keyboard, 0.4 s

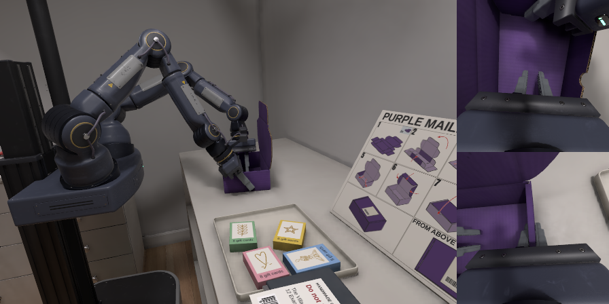R 43 365 851, 57 82 2, 3 0 -100, 10. L 27 361 976, 2 95 -32, -100 0 -5, 20. Base. Camera 387, -2 28 96, 100 8 0

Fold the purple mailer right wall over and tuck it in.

R> a1 f1 z16
